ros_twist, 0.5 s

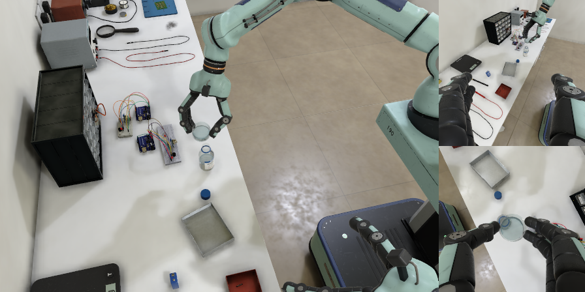R 728 -304 157, 27 32 -91, 87 -49 9, 47, tips 0 -35 176, 15 35 178, -15 34 178. L 597 206 338, 41 -72 -57, -86 -51 3, 152, tips 0 92 177, 15 -91 178, -15 -91 178. Camera 840 404 962, -14 -61 -78, -97 23 0

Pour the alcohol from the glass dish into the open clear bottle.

right_twist: {linear: {x: -0.024, y: -0.034, z: -0.010}, angular: {x: -0.03, y: 0.02, z: 0.06}}
right_gripper: {position: 0.032}
right_thumb: {thumb_x: 0.000, thumb_y: 0.000, thumb_z: 0.000}
right_index: {index_x: 0.000, index_y: 0.000, index_z: 0.000}
right_middle: {middle_x: 0.000, middle_y: 0.000, middle_z: 0.000}
left_twist: {linear: {x: 0.000, y: 0.000, z: 0.000}, angular: {x: 0.00, y: 0.00, z: 0.00}}
left_gripper: {position: 0.152}
left_thumb: {thumb_x: 0.000, thumb_y: 0.000, thumb_z: 0.000}
left_index: {index_x: 0.000, index_y: 0.000, index_z: 0.000}
left_middle: {middle_x: 0.000, middle_y: 0.000, middle_z: 0.000}
